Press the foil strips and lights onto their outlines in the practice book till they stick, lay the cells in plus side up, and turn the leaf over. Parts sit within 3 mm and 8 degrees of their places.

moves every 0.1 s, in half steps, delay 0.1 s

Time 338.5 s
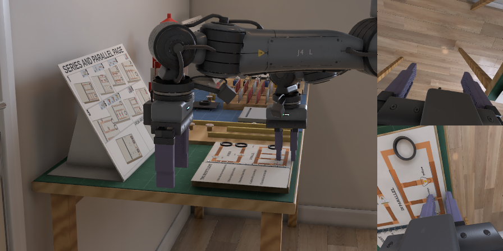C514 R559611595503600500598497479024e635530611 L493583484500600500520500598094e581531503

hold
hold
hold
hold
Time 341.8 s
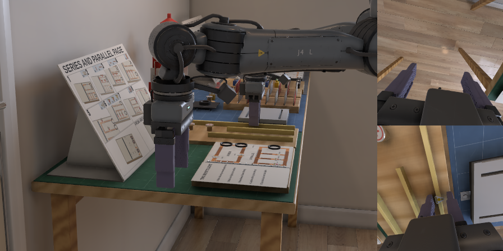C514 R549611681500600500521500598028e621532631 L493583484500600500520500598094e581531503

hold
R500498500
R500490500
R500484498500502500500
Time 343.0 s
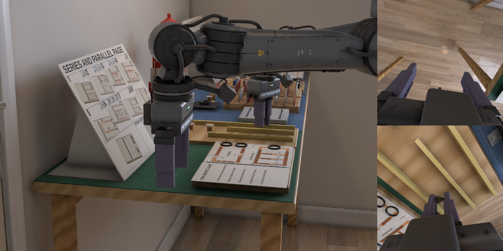C514 R552605653500600500572500569018e633532621 L493583484500600500520500598094e581531503

R510502398500562500500
R512502400498562500500
R512504400498562500500
R510508398500562500500
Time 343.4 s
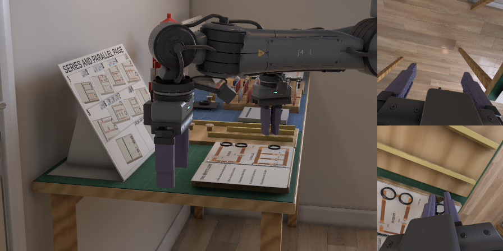C514 R554605630500600500596500527018e639530620 L493583484500600500520500598094e581531503

R510510404500558500500
R509510414500552500500
R507512436500538498500
R504516462500522498500
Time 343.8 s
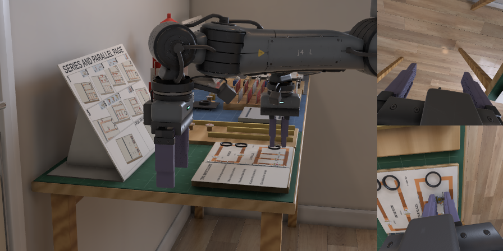C514 R557608610500600500599500486018e638530615 L493583484500600500520500598094e581531503

R501516486500510500500
R502514496
R502510500
hold
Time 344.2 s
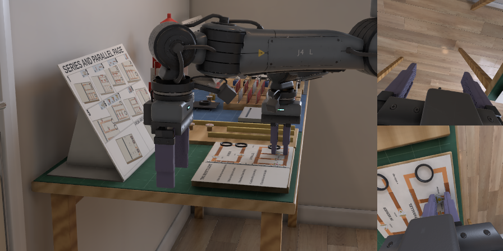C514 R557611607500600500598500478018e637529609 L493583484500600500520500598094e581531503

hold
hold
hold
R500500500500500500506
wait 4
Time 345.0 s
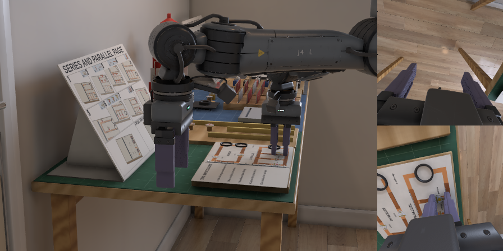C514 R557611607500600500598500479023e637529609 L493583484500600500520500598094e581531503

hold
R500498500
R500496500
R500496500
R510496498498500498500
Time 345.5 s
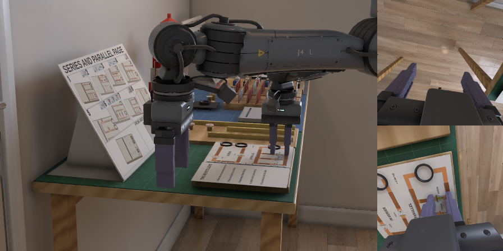C514 R557611607500600500598500478024e637529609 L493583484500600500520500598094e581531503

R522496495498500496500
R524498495498500496500
R516500497500500496500
R506504498
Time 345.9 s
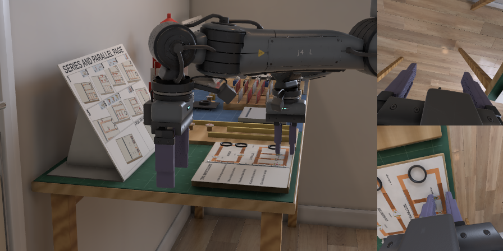C514 R561610606502600499598498479024e639529610 L493583484500600500520500598094e581531503

R500506500
R502506500
R502504500
hold
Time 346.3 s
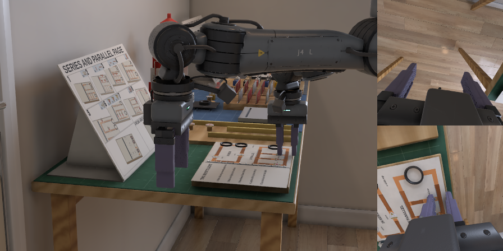C514 R561611606503600500598497479024e639529610 L493583484500600500520500598094e581531503

hold
hold
hold
hold
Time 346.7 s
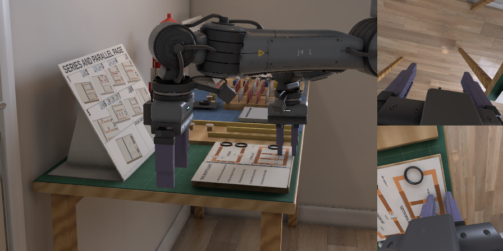C514 R562611606503600500598497479024e639529610 L493583484500600500520500598094e581531503

R500500500
hold
hold
hold
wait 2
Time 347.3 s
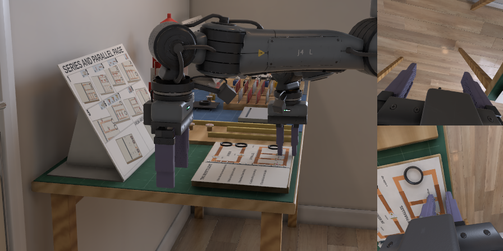C514 R562611606503600500598497479024e639529610 L493583484500600500520500598094e581531503

R500492500500500500510e501504516
R498482502500498500500
R487480514500490500500
R473482529498482500500
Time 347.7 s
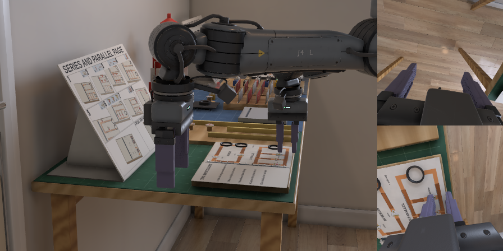C514 R561608606503600500598497480024e639530613 L493583484500600500520500598094e581531503

R454486552498466500500
R435488573500452500500
R429490583500448502500
R427490583500446502500
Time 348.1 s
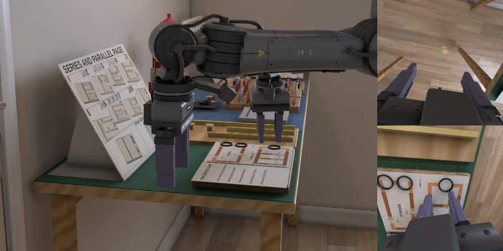C514 R549605619503600500600497509034e633532621 L493583484500600500520500598094e581531503

R429494581500446502500
R427494583500446502500
R427496583500446502500
R429498581500446502500
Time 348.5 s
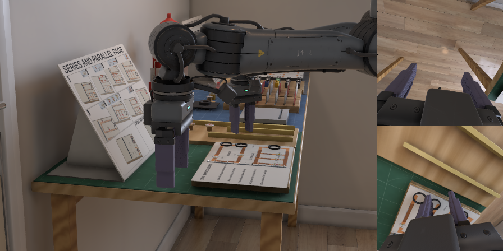C514 R533604638502600501587498549034e621533624 L493583484500600500520500598094e582531503

R429500581498446502500
R427500583498448502500
R427502583500448502500
R429504581500448502500
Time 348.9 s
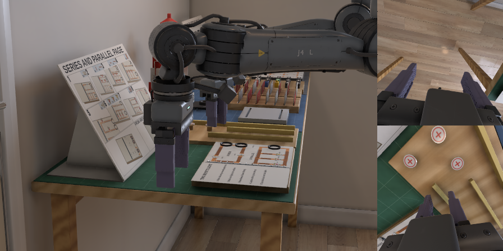C514 R517604656501600500560499580034e604531630 L493583484500600500520500598094e582531503

R433504575500450500500
R439506570500454502500
R456510550500468502500
R475514529500482500500
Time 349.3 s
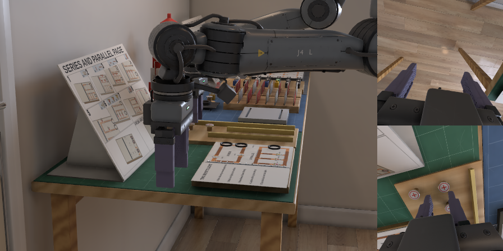C514 R503606672500600500527500596034e585523641 L493583484500600500520500598094e582531503

R490518512500492500500
R498516504
R502510500
hold
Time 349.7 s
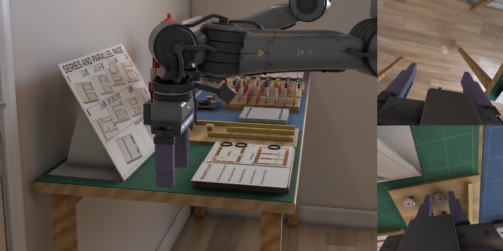C514 R501609675500600500521500598034e579519646 L493583484500600500520500598094e581531503

hold
R500500500500500500488
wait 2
R498500500
hold
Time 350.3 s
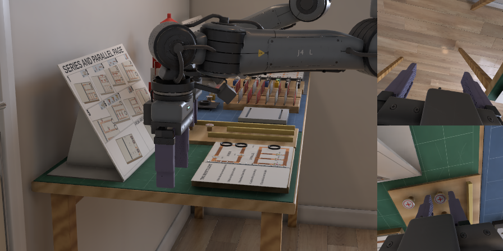C514 R501609675500600500521500598034e579519646 L493583484500600500520500598094e581531503

R500500500
hold
R500492500
R502482498
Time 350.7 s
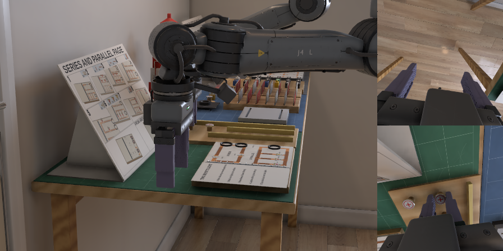C514 R501609675500600500521500598024e578518646 L493583484500600500520500598094e581531503

R509480484
R517482467
R530486439
R541492420
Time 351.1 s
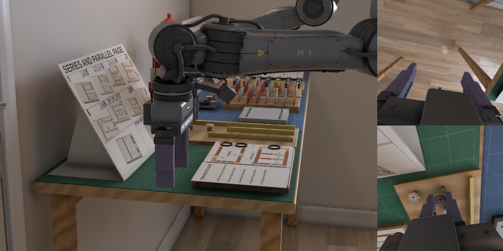C514 R502605671500600500521500598024e584522643 L493583484500600500520500598094e581531503

R550498406
R550500406
R548504408
R546506410
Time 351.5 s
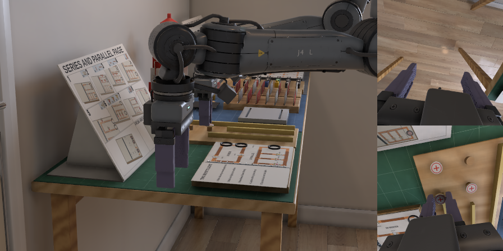C514 R513604652500600500521500598024e599529633 L493583484500600500520500598094e581531503

R543510414
R539512421
R528516443
R517520467
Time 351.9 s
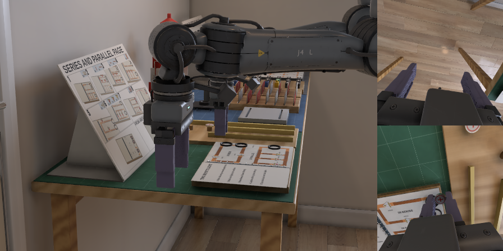C514 R522606633500600500521500598024e611532627 L493583484500600500520500598094e581531503

R509520486
R502516496
hold
R498502502
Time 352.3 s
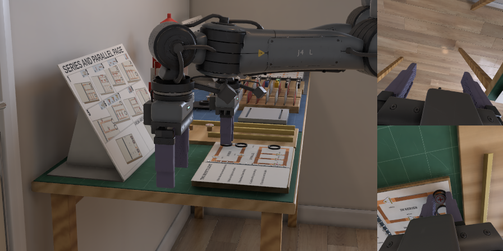C514 R525610628500600500521500598024e612532626 L493583484500600500520500598094e581531503

hold
R500500500
R500500500500500500510
R502500500
R502500498
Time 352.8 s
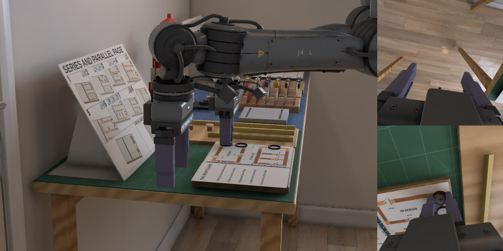C514 R524610628500600500521500598024e612532626 L493583484500600500520500598094e581531503

hold
R500498500
R500492500
R498484502
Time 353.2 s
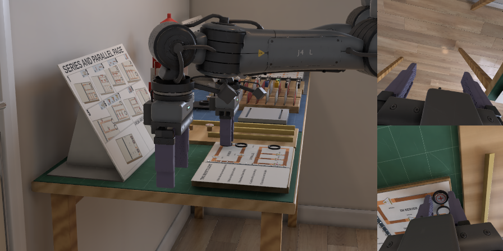C514 R525610628500600500521500598034e612532626 L493583484500600500520500598094e581531503

R489478514
R475478529
R454482550
R437488568
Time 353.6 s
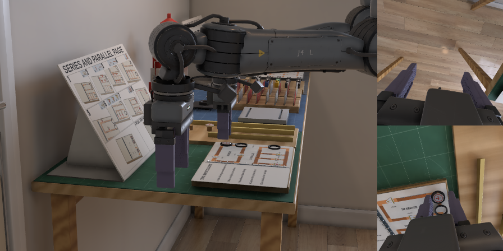C514 R522606631500600500521500598034e610532627 L493583484500600500520500598094e581531503

R429492575
R429496577
R433500573
R439506566
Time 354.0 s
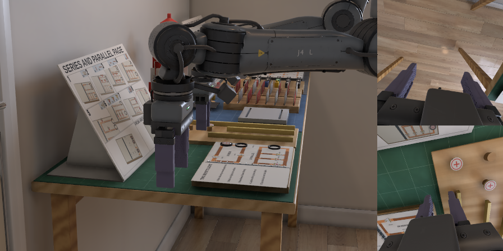C514 R507604647500600500521500598034e594528632 L493583484500600500520500598094e582531503

R458514544
R477518527
R490520512
R496516504
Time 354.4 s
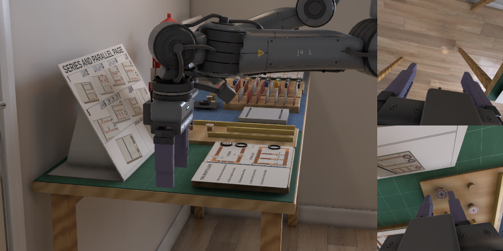C514 R498607658501600500521500598034e580521638 L493583484500600500520500598094e582531503

R500510500
hold
hold
hold
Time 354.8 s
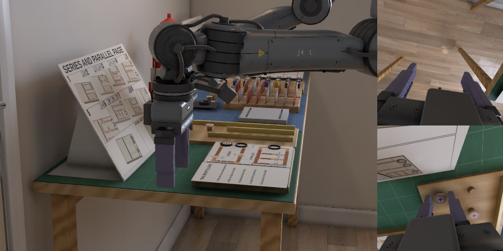C514 R497609658500600500521500598034e578520639 L493583484500600500520500598094e581531503

R500500500500500500488
R500502500
hold
hold
R500498500
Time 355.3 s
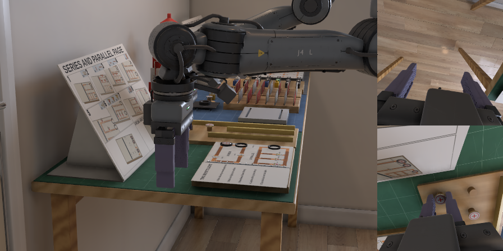C514 R497610658500600500521500598024e578520639 L493583484500600500520500598094e581531503

R500490500
R502484498
R512480488
R525480477
